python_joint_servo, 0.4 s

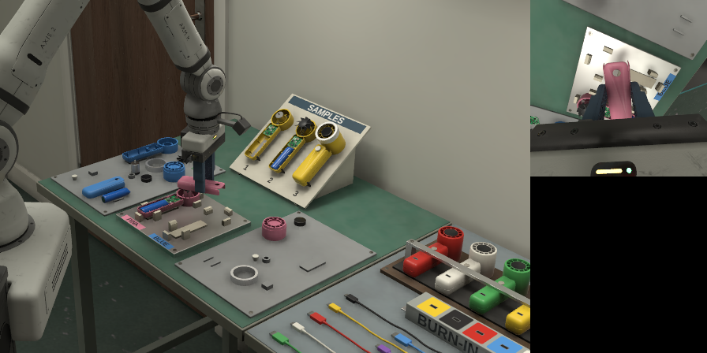R joints 47 36 115 -1 28 65, 385 -351 105, 0 -1 -100, -93 36 0, 33. Torso joints 550. Base. Camera -1230 -451 942, 89 -1 -45, 0 -100 2
arm.servo_j([0.823, 0.630, 2.011, -0.009, 0.496, 1.126])
arm.gripper.move(0.033)
torso.move(0.550)
base.move(0.000, 0.000, 0.000)

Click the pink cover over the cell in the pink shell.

arm.servo_j([0.704, 0.628, 2.056, -0.001, 0.457, 0.620])
arm.gripper.move(0.001)
